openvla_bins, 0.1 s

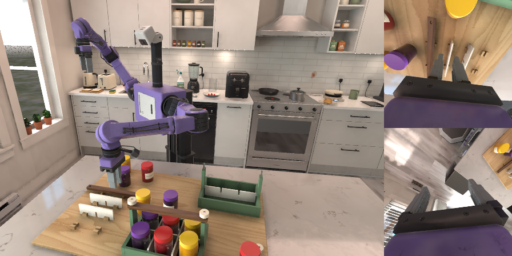R -572 -321 1241, -2 93 36, 63 29 -71, 94. L -296 209 879, -3 93 37, -22 35 -91, 24. Base. Camera 1564, 2 -93 -36

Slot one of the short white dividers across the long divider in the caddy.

128 128 128 128 128 128 255 124 129 128 128 128 128 66 128 128 128
